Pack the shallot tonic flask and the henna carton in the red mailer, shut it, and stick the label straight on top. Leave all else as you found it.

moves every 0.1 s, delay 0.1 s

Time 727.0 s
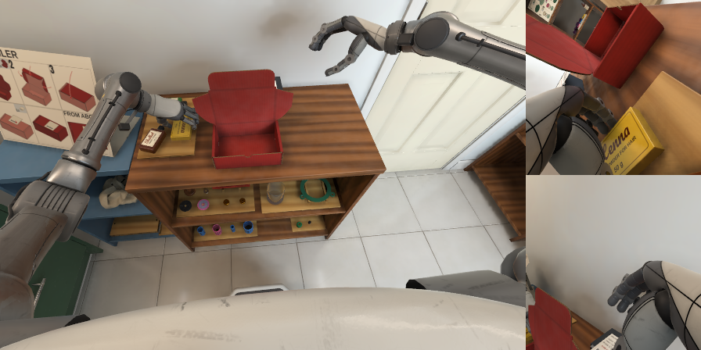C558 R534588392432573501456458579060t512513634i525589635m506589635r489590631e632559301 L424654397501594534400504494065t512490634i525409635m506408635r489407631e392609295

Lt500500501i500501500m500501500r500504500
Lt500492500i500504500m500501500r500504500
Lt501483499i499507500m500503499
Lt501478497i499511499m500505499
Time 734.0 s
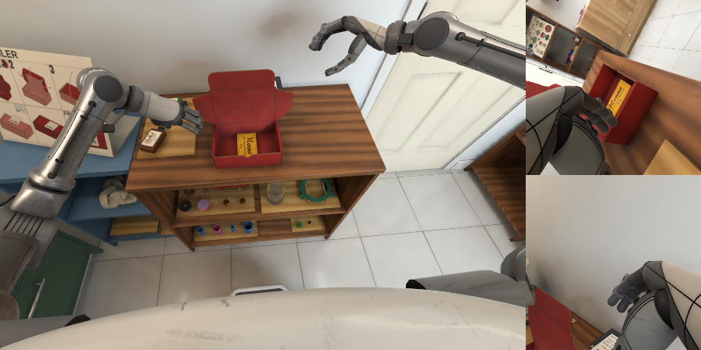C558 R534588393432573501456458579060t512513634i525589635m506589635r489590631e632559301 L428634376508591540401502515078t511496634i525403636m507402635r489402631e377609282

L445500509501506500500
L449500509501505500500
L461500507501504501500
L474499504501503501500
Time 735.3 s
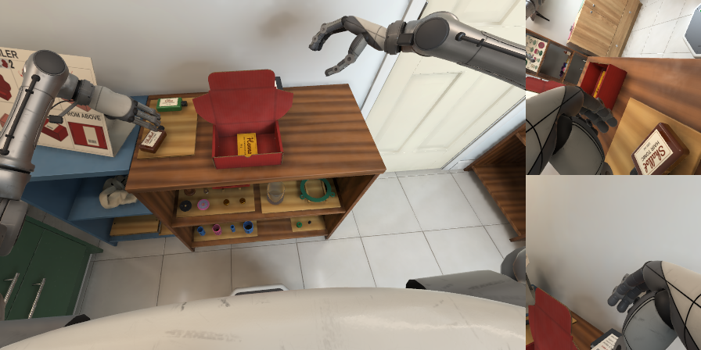C558 R534588393432573501456458579060t512513634i525589635m506589635r489590631e632559301 L401637381512591540403502525076t511495634i525404636m506403635r489403631e373602285

L501529499t500498500i500501500m500501500
L501530499t500500499
L500527499t500500499
L500520499t500501500
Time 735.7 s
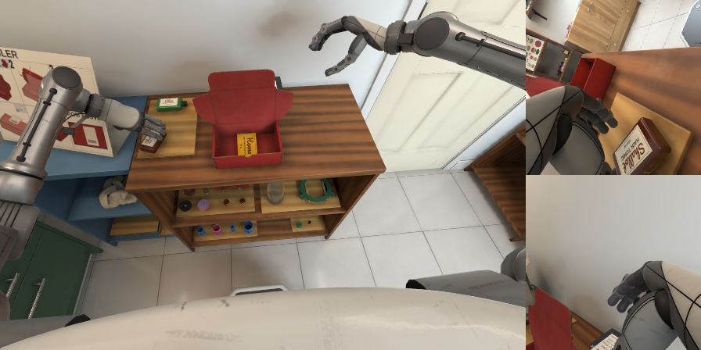C558 R534588393432573501456458579060t512513634i525589635m506589635r489590631e632559301 L402649381513591540403502526072t511493634i525405636m506404635r489403631e376606284

L500514499i500499500
hold
L500501498
hold
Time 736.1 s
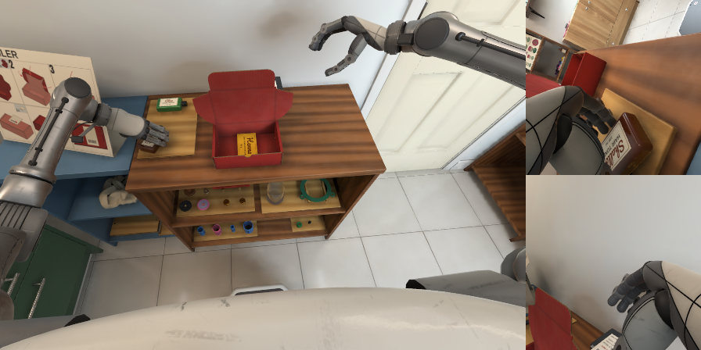C558 R534588393432573501456458579060t512513634i525589635m506589635r489590631e632559301 L402654381512591541403502525074t511494634i525404636m506404635r489403631e377607284

L500499499
Lt500498500i500501500m500502500r500502500
Lt501495500i500505500m500505500r500505500
Lt501491500i500508500m500508500r500508500
Lt502490500i500510500m500510500r500510500
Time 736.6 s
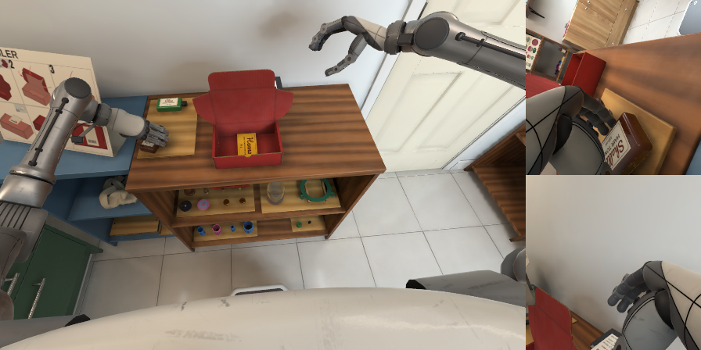C558 R534588393432573501456458579060t512513634i525589635m506589635r489590631e632559301 L402654381512591541403502525064t512489634i525409636m506410635r489409631e377607284

Lt502490500i500510500m500505500r500506500
Lt501497500i500505500m500505500r500505500
Lt500498500i500501500m500502500r500505500
Lt500489499i500506499m500504499
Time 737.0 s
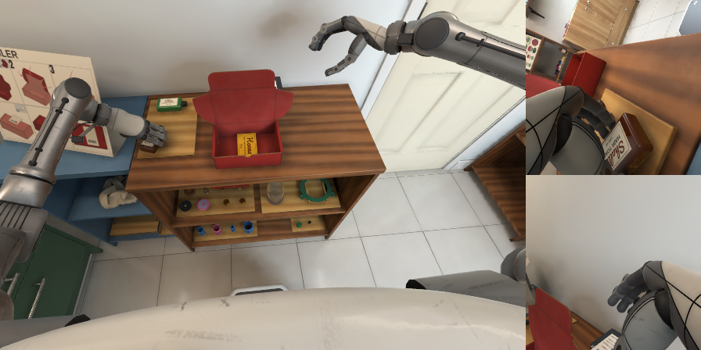C558 R534588393432573501456458579060t512513634i525589635m506589635r489590631e632559301 L402654381512591541403502525054t513485634i525415636m506415636r489417631e377607284

Lt501479496i499511498m500505498r500503500
Lt502477496i499512498m500506498r500503499
L500498499t502476496i499513498m500508499r500504499
L500494499t502477496i499514498m500509499
L501487498t502477496r500502500
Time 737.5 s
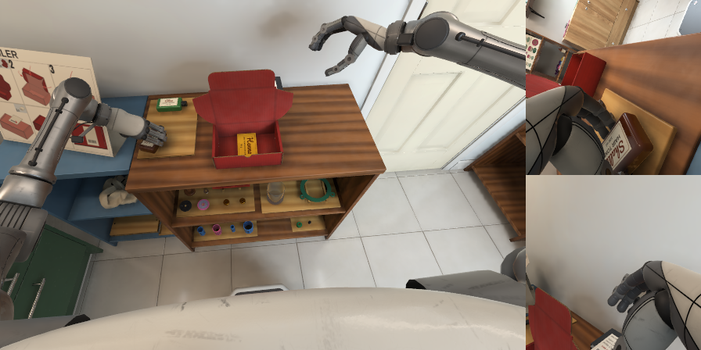C558 R534588393432573501456458579060t512513634i525589635m506589635r489590631e632559301 L402653381512591541403502525051t513483634i525416635m507415636r489420631e377607284

L506479496t501477496
L514475493500498500500t502476495
L526476488500496500500t502476495r500502500
L538481484500495500500t501476496
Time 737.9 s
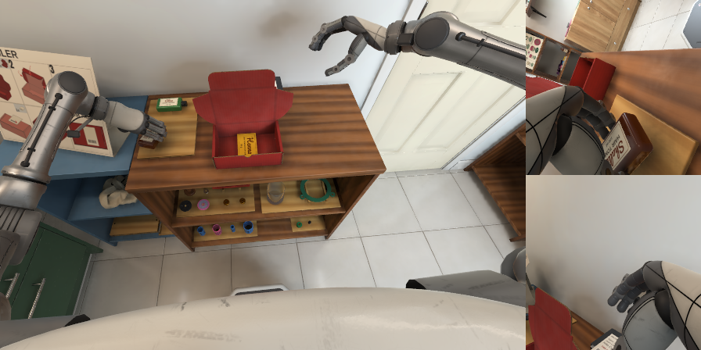C558 R534588392432573501456458579060t512513634i525589635m506589635r489590631e633559301 L407645379511591541403501523051t513483634i525416635m507416636r489420631e375607281

L547485481500495500500t501477496
L551486480500495499500t501477496
L552486482500494499500t501478496i499513498
L552488483500494499500t501478496
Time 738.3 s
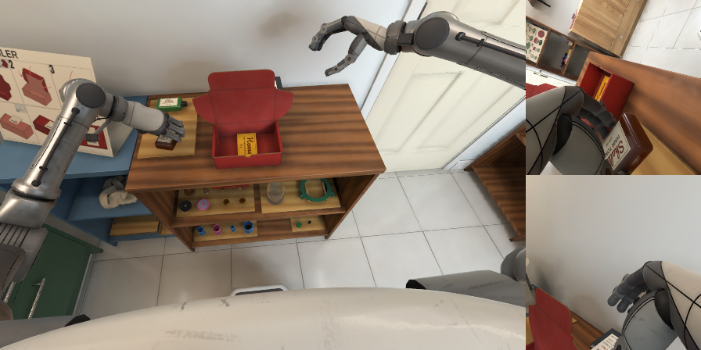C558 R534588393432573501456458579060t512513634i525589635m506589635r489590631e632559301 L427639372507591542401501514051t513483634i525416635m507416636r489420631e377613277

L553489485500494499500t501478496m500508498
L554490488500494499500t501479496i499512498e525517506
L554492492501494500500t501479496e531516510
L555494496501494500500t501479496e534514513
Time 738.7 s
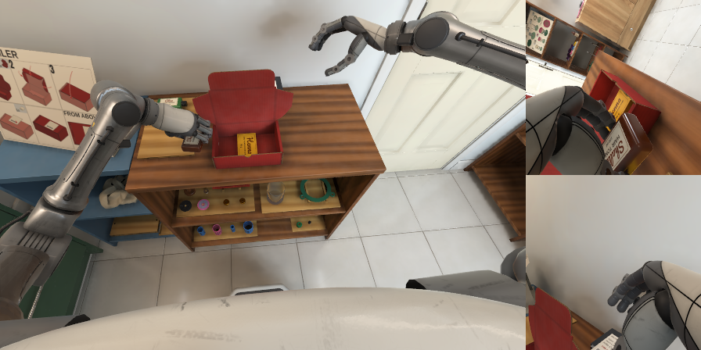C558 R534588393432573501456458579060t512513634i525589635m506589635r489590631e632559302 L449635367503591542400501505051t513483634i525416635m507416636r489420631e387620278

L555495501500494500500t501479496e536511517
L554496506500493499500t501478496e539509520
L551497511501494499500t501478496e540506521
L546498513501495500500t501478496e539504520
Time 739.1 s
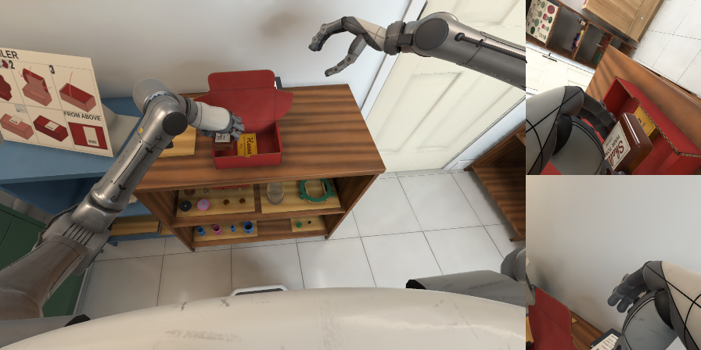C558 R534588393432573501456458579060t512513634i525589635m506589635r489590631e632559301 L472634370500591542400502496051t513483634i525416635m507416636r489420631e402624286

L535499511501496500500t501478496e530501516
L523499507501497500500t501478496
L510499503t501478496
Lt501479496
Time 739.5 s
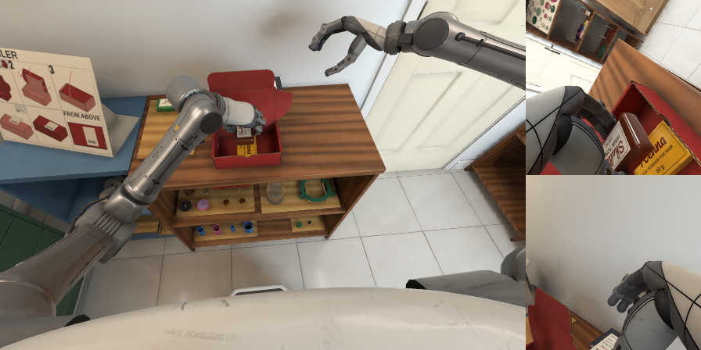C558 R534588393432573501456458579060t512513634i525589635m506589635r489590631e632559301 L483634373497591542400501491051t513483634i525416635m507416636r489420631e411624290

L499499499500500499500t501479496
Lt501479496
Lt501478496m499508498
L499504503t501478496
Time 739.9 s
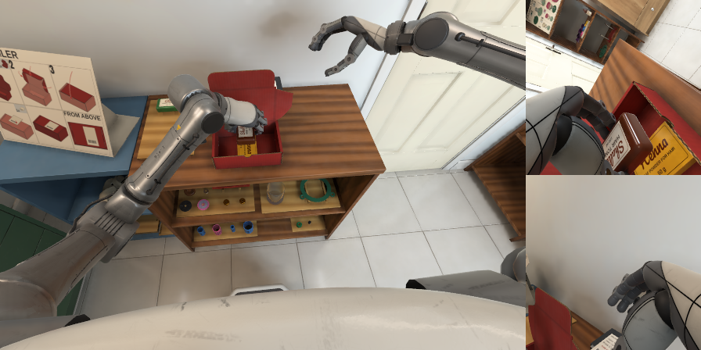C558 R534588393432573501456458579060t512513634i525589635m506589635r489590631e632559301 L483634374498591542400502491051t513483634i525416635m507416636r489420631e411624290

L498510506t501478496
L498520506501500501500t501478496
L498527504t501478496
L498528502t501478496
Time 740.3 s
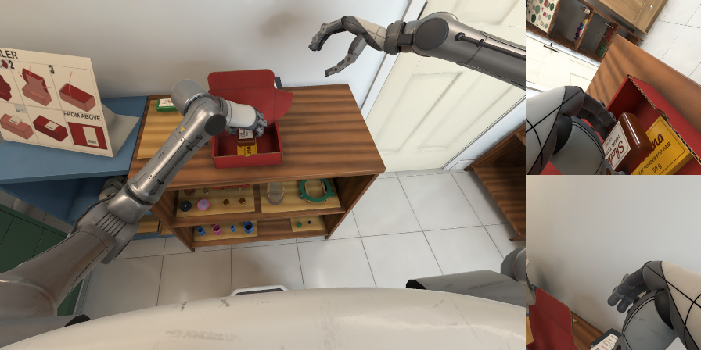C558 R534588393432573501456458579060t512513634i525589635m506589635r489590631e632559301 L482642376497590543400501491051t513483634i525416635m506416636r489420631e412625289

L499523500t501478496
L499516499t501478496
L499510498t501478496
L499504498t501478496
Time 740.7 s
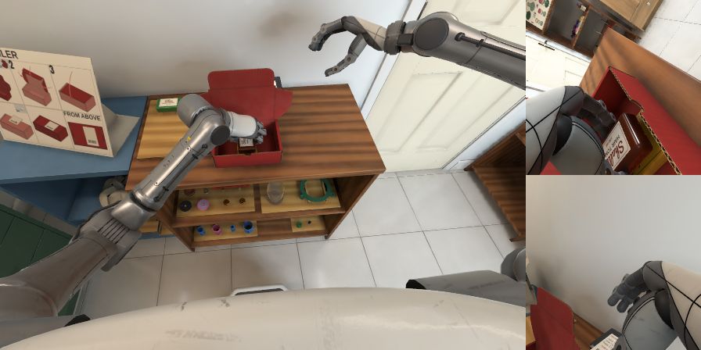C558 R534588393432573501456458579060t512513634i525589635m506589635r489590631e632559301 L482650377497590543400501491051t513483634i525416635m506416636r489420631e412627286

Lt501478496
Lt501478496
Lt501478496
Lt500484498i499509499m500506499r500501500
L499499499t500494500i500503500m500502500
Lt500501500i500499500m500499500r500499500
hold
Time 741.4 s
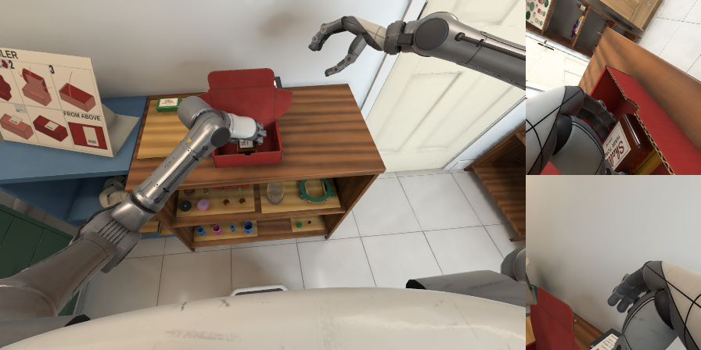C558 R534588393432573501456458579060t512513634i525589635m506589635r489590631e632559301 L482651377497590543400501491053t513484634i525415636m506415636r489420631e412627286

Li500499500m500499500r500498500
Lt500500499i500499500m500499500r500498500
Lt500502500i500497500m500497500r500497500
Lt499506500i500494500m500494500r500492500
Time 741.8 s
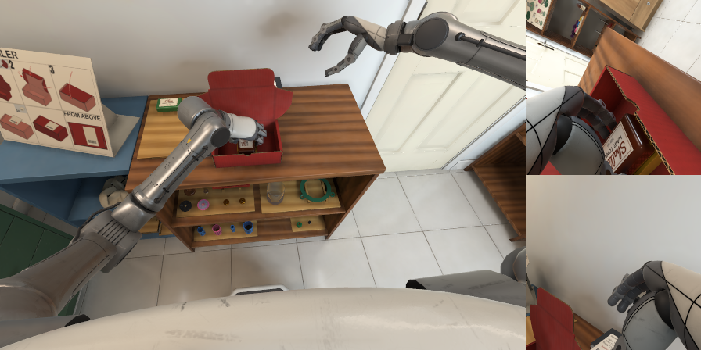C558 R534588393432573501456458579060t512513634i525589635m506589635r489590631e632559301 L482650377497590543400501491056t513486634i525413636m506413636r488418631e412627286

Lt499507500i500493500m500493499r500488500
hold
Lt500502500
hold
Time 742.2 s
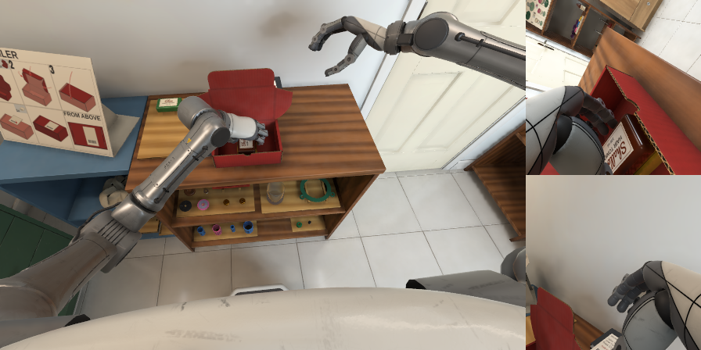C558 R534588393432573501456458579060t512513634i525589635m506589635r489590631e632559301 L482650377497590543400501491070t512492634i525407636m506406635r488406631e412627286

R499499499501500500500 L499497499
R496502499503498502500 L499489499
R492505500505496505500 L499480499e501495508
R487508501507493508500r500499500 L495472498499500501500e499492511
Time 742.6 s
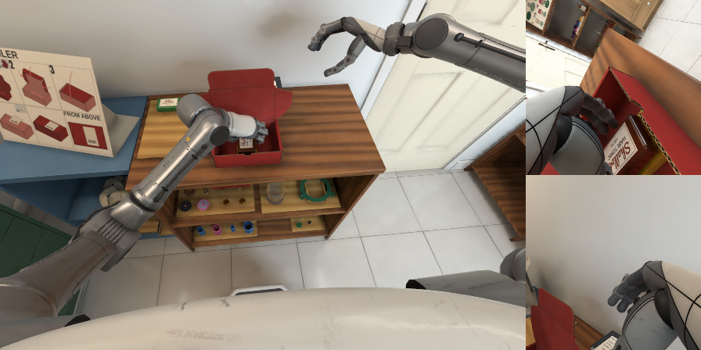C558 R533589393430571502455453576060t512513634i525589635m506589635r489590631e631564302 L482646377497590543400501491070t512492634i525407636m506406635r488406631e412626287

R484510502510490510500 L490469497497500502500
R483512502511489511500 L478476494494499504500
R483513502511490511500 L467487491491497506500
R482512502512490511500 L460493490489496508500
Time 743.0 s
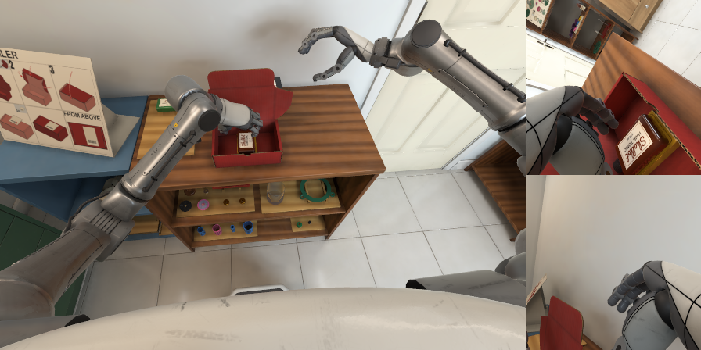C558 R526594394420560501453437562060t512513634i525589635m506589635r489589631e621587303 L474638374491593536401495490070t512492634i525406636m506406635r488406631e407622291

R481512502512490511500 L459495490489496508500
R482513502511490511500 L462500491489497508500
R483512502511490511500 L466505491490497507500e488492502
R486510502509491509500 L476517494493498505500e495500497
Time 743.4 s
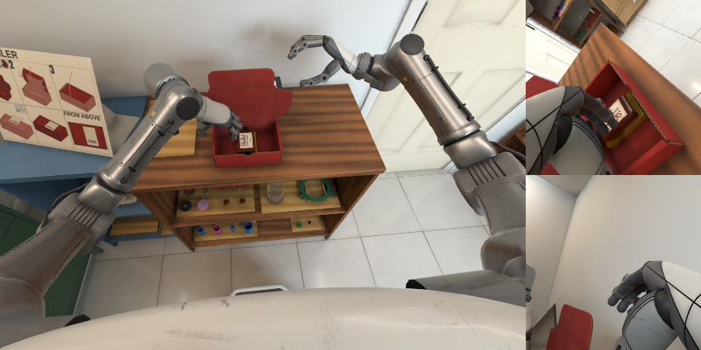C558 R519599395411546498457421543060t512513634i525589635m506589635r489589631e605604307 L458638370480595522402482487070t512492634i525406636m506406635r488406631e400617292

R489506501507493507500 L488529496
R494502500 L496533498499500501500
R497500499 L499531498
L499524498
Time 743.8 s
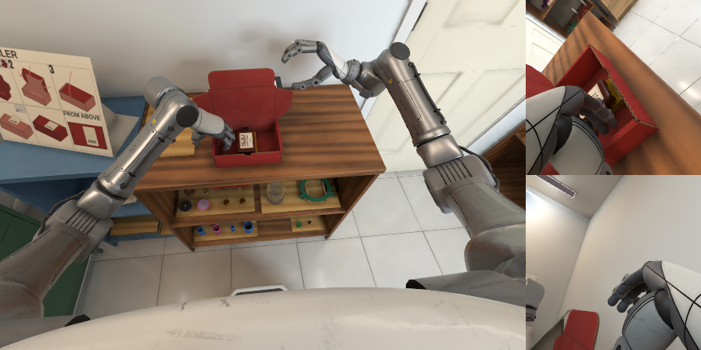C558 R516600396409541495460415535060t512513634i525589635m506589635r489589631e598607309 L455650369478596519403480487070t512492634i525406636m506406635r488406631e400621288

L498517498500500500500
L496511499
L496508499
hold
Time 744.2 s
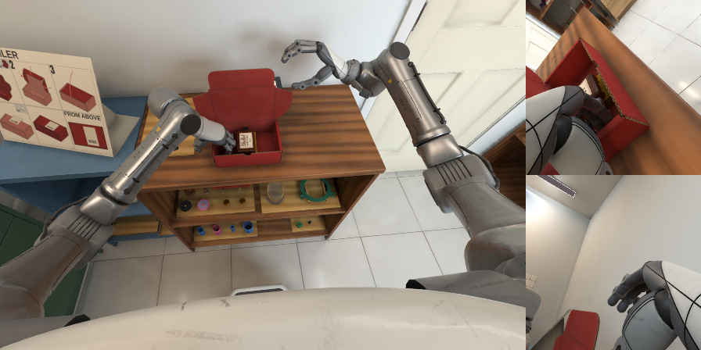C558 R516600396409541495460416536060t512513634i525589635m506589635r489589631e597607310 L455654370479596519403481487070t512492634i524407635m506406635r488406631e399622287

hold
hold
hold
hold
hold
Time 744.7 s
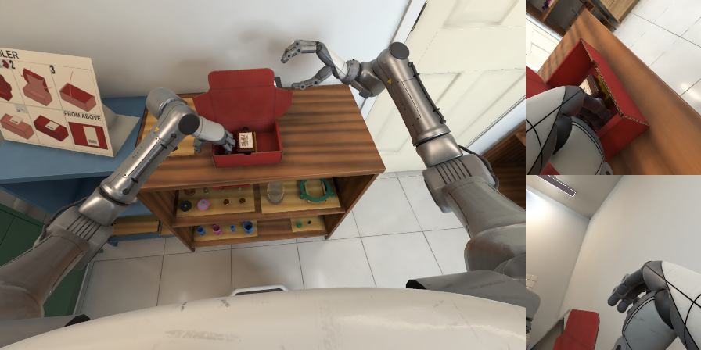C558 R516601396409541495460416536060t512513634i525589635m506589635r489589631e597607310 L455654370480596519402482487070t512492634i525407635m506406635r488406631e399622287

R495501501 Li501499501
R489504503 L496507500
R481507502e488501507 L496509500
R475509501e486502506 L495510499
R473511499e485505505 L495511499
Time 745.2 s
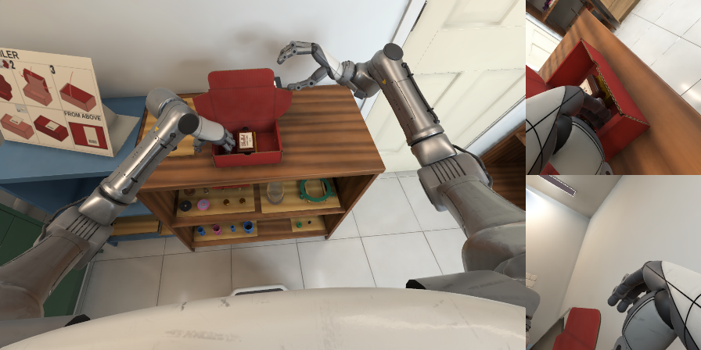C558 R511603397409541494460416535060t512513634i525589635m506589635r489589631e593608312 L455655370481596519402483487070t512492634i525407635m506406635r488406631e399622287

R473511499e484506504 L495512499
R477510498503499500500e484506504 L495513499
R481508497506497500500
R489506496510495501500 L495513499
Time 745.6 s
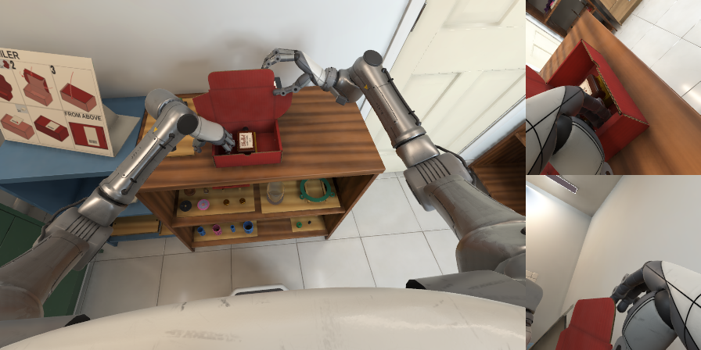C558 R501607397409541495460415533060t512513634i525589635m506589635r489589631e587610314 L454655370482596519402484487070t512492634i525406635m506406635r488406631e399622287

R495503495514493501500
R498502494517493501500i501499500
R499502494519492501500
R499504494519493501500
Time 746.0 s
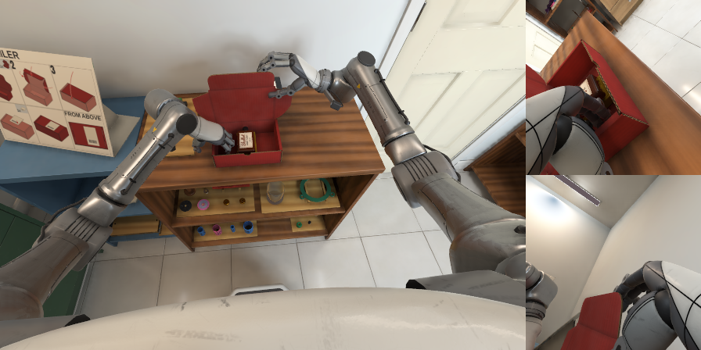C558 R499608395409540495459409512060t513514634i524590635m506589635r489589631e581610316 L454655370482596519402484487070t512492634i524406635m506406635r488406631e399622287

R499506494520494501500i502497500
R499508494520494500500
R499510494520495499500t499496501i502495501e493495507 Li502501501
R499513495518496497500e497494506
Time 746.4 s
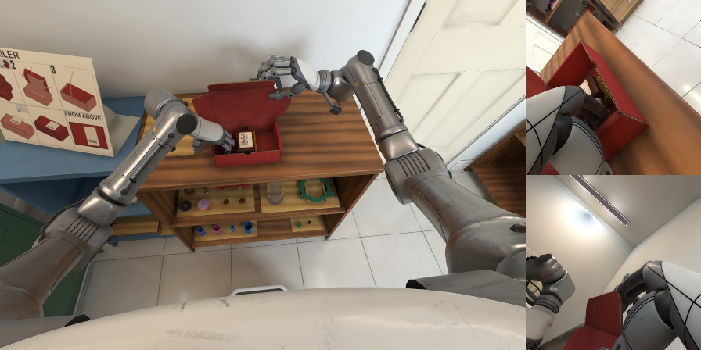C558 R500610392409541499460410484057t513517634i524592635m506589635r489589631e578610318 L454655370482596519402484487070t512492634i524406635m506406635r488406631e399622287

R500515495516497495500t499493500i502494500
R500515496512500491500t499492500i501493500 Li503501501
R501514496509505489500i501492500
R502512497508510489500t499494500i500492500
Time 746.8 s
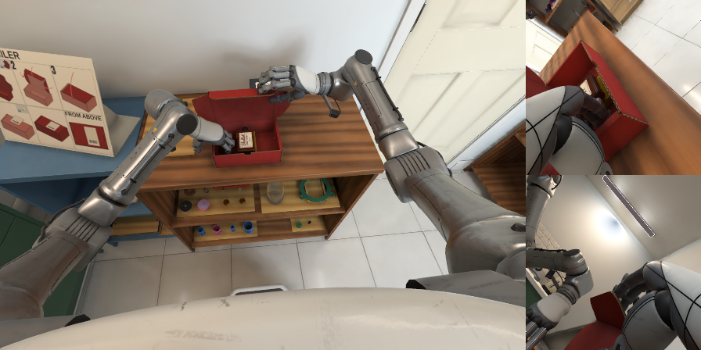C558 R500616390412547506453418467061t512513634i526591636m506589635r489589631e581611316 L454655370482596519402484487070t512492634i524406635m506406635r488406631e399622287

R502509497509513491500t500499500i499497500r500499500
R501507497510515494500t501509500i499496500m500498500r500496500
R501506497511516497500i499497500
R501506497512516498500t500507499
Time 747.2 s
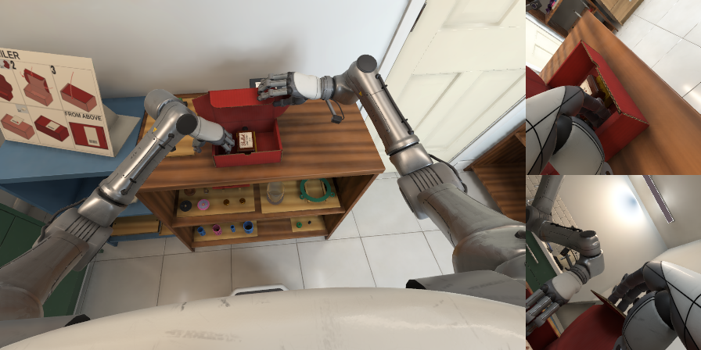C558 R501619390421554528439428468059t513515634i525590636m506590635r489586631e589617306 L454655370482596519402484487070t512492634i525406635m506406635r488406631e399622287

R501506497512516498500t499496500i500498500m500499500r500504500 Li502502501
R500506497512517498500t499494500r500504500e511517471
R501504496512516499500i500497500
R504497491510509498500m500497499 L497511499
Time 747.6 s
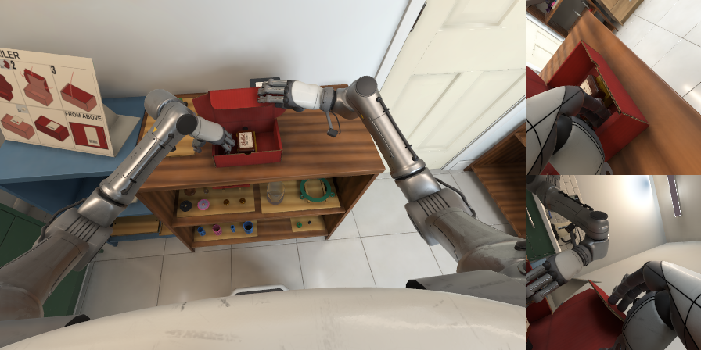C558 R502620390431549554431434471061t513514634i525591636m506591636r489589631e593624295 L454655370482596519402484487070t512492634i525406635m506406635r488406631e399622287

R507490485509502497500i500496500m501496499 L498508499i503502501
R511481479508495495500i500495500m500499500 L499505499
R514476475506490494500i500494499 L500501499
R514475475506487494500 L501496498
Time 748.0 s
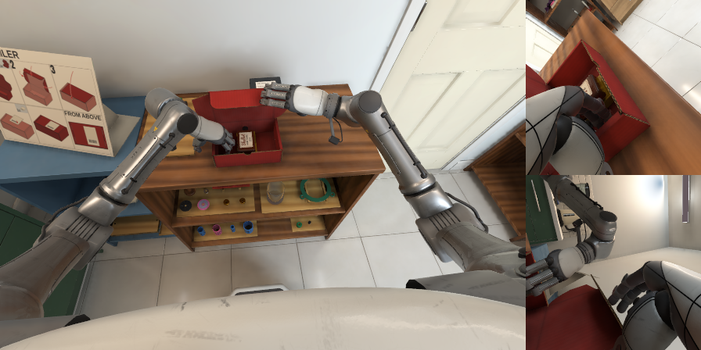C558 R506615383434545560428442463059t512513634i525589636m507588635r489589631e601622290 L455654370481596519402483487070t512492634i526407636m506406635r488406631e399622287

R513479480506487493500i500499500 L502488497i501501500
R513489491506487491500i500503501 L501473496
R513500502506488488500 L499462496i498499499
R512507510506489488500 L497459496501501500500
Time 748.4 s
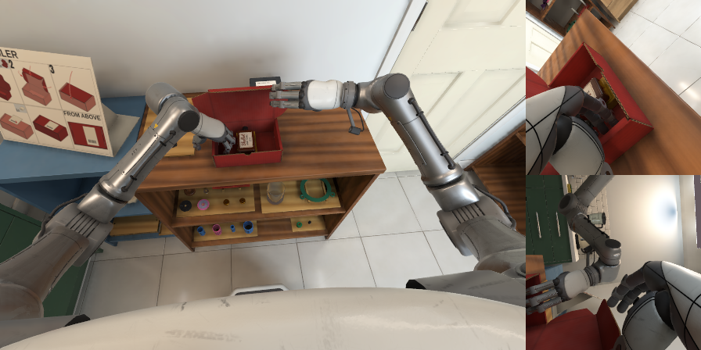C558 R512609376429548552430454446059t512513634i525588636m506588635r489589631e606615294 L455647369478596519403480487069t512492634i527408636m506406635r488406631e398619289

R511509512505491488500 L496461498502503499500e495489509
R508508509504494491500 L494471500505507496500
R505506506503496493500 L492481503508511493500
R503505505502497495500 L490489504509513491500
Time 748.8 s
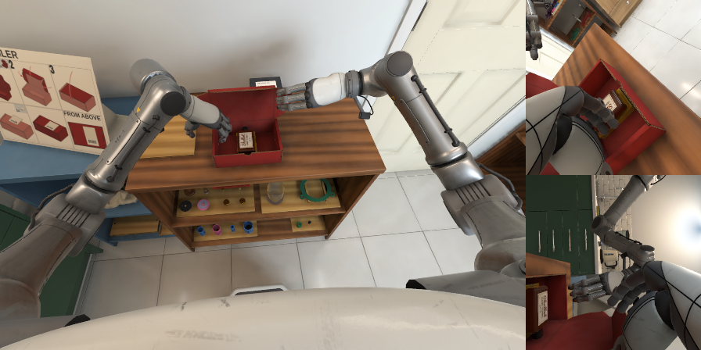C558 R516613380431554548431468436059t512513634i525588636m506588635r489589631e606610300 L454634369483595525402484492070t512492634i525407635m506406635r488406631e394616290

R502504505502498496500 L490491506510514491500
R502505505501498496500 L491492507511514491500
R503505505502498496500 L491491507511514491500
R503505505502498496500 L490492506510514491500
